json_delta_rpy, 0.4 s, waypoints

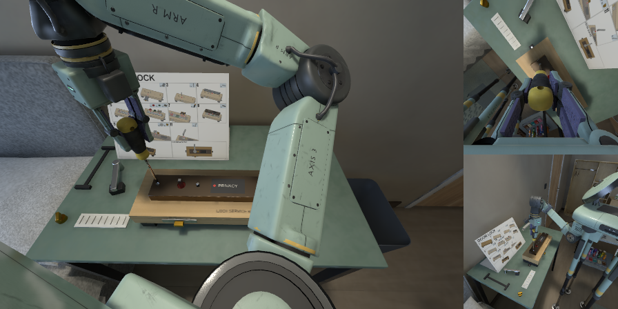R 407 313 285, 0 0 -100, 97 -24 0, 31. Base. Head 22 48. Camera 229 30 534, 62 25 -74, 37 -93 0

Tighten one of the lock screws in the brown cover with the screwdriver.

{"arm": {"position": {"x": -0.3, "y": 1.7, "z": 0.5}, "rotation": {"roll": 0.0, "pitch": 0.0, "yaw": 53.0}, "grip": 0.00}, "base": {"forward": -0.1, "left": -0.1, "turn_left": 0.0}, "head": {"pan": -0.2, "tilt": -0.1}}
